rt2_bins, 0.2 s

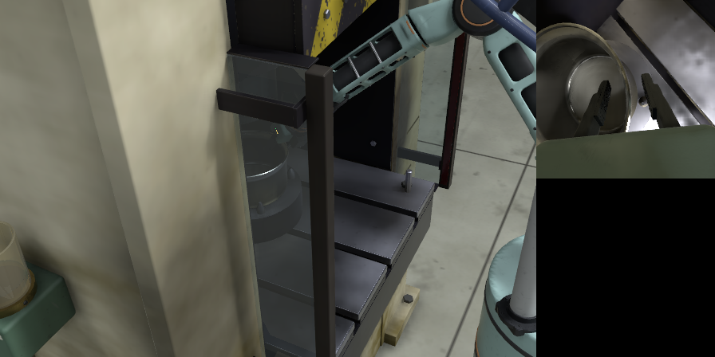R 579 437 144, 52 30 -80, 28 -94 -17, 44. Camera -683 743 1011, 79 -18 -59, -27 -96 -7

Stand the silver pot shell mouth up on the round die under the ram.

0 113 116 151 132 116 125 116
